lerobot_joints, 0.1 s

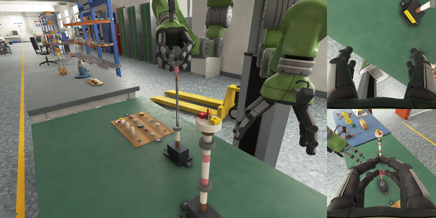R joints -37 28 55 44 64 -97 88, 534 319 316, 16 81 -56, 98 -20 0, 0, tips 18 -8 146, 18 5 146, -18 15 146, -18 -12 146. L joints 50 -18 95 45 119 156 -148, 376 509 156, 15 3 -99, 82 -56 10, 126, tips 18 74 147, 18 -74 147, -18 -74 147, -18 74 147. Torso joints 607. Base. Camera 718 784 404, -27 -87 -41, -95 31 -4
{"right_j1.pos": -37.1, "right_j2.pos": 28.3, "right_j3.pos": 55.1, "right_j4.pos": 44.2, "right_j5.pos": 63.5, "right_j6.pos": -97.5, "right_j7.pos": 87.7, "right_grip.pos": 0, "right_thumb_x.pos": 18.4, "right_thumb_y.pos": -8.2, "right_thumb_z.pos": 146.3, "right_index_x.pos": 18.4, "right_index_y.pos": 4.6, "right_index_z.pos": 146.2, "right_middle_x.pos": -18.4, "right_middle_y.pos": 14.5, "right_middle_z.pos": 146.2, "right_ring_x.pos": -18.4, "right_ring_y.pos": -11.8, "right_ring_z.pos": 146.4, "left_j1.pos": 49.6, "left_j2.pos": -17.6, "left_j3.pos": 95.0, "left_j4.pos": 45.4, "left_j5.pos": 118.8, "left_j6.pos": 156.2, "left_j7.pos": -147.5, "left_grip.pos": 100, "left_thumb_x.pos": 18.4, "left_thumb_y.pos": 74.0, "left_thumb_z.pos": 146.6, "left_index_x.pos": 18.4, "left_index_y.pos": -74.1, "left_index_z.pos": 146.5, "left_middle_x.pos": -18.4, "left_middle_y.pos": -74.1, "left_middle_z.pos": 146.5, "left_ring_x.pos": -18.4, "left_ring_y.pos": 74.1, "left_ring_z.pos": 146.5, "t1.pos": 606.9, "forward.pos": 0.0, "left.pos": 0.0, "turn_left.pos": 0.0}

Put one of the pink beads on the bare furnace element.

{"right_j1.pos": -37.1, "right_j2.pos": 27.4, "right_j3.pos": 55.2, "right_j4.pos": 44.8, "right_j5.pos": 63.6, "right_j6.pos": -97.2, "right_j7.pos": 87.1, "right_grip.pos": 0, "right_thumb_x.pos": 18.4, "right_thumb_y.pos": -5.9, "right_thumb_z.pos": 145.2, "right_index_x.pos": 18.4, "right_index_y.pos": 0.2, "right_index_z.pos": 144.4, "right_middle_x.pos": -18.4, "right_middle_y.pos": 9.2, "right_middle_z.pos": 145.0, "right_ring_x.pos": -18.4, "right_ring_y.pos": -5.9, "right_ring_z.pos": 144.2, "left_j1.pos": 49.6, "left_j2.pos": -17.6, "left_j3.pos": 95.0, "left_j4.pos": 45.4, "left_j5.pos": 118.8, "left_j6.pos": 156.2, "left_j7.pos": -147.5, "left_grip.pos": 100, "left_thumb_x.pos": 18.4, "left_thumb_y.pos": 74.0, "left_thumb_z.pos": 146.6, "left_index_x.pos": 18.4, "left_index_y.pos": -74.1, "left_index_z.pos": 146.5, "left_middle_x.pos": -18.4, "left_middle_y.pos": -74.1, "left_middle_z.pos": 146.5, "left_ring_x.pos": -18.4, "left_ring_y.pos": 74.1, "left_ring_z.pos": 146.5, "t1.pos": 606.9, "forward.pos": 0.0, "left.pos": -0.1, "turn_left.pos": 0.0}
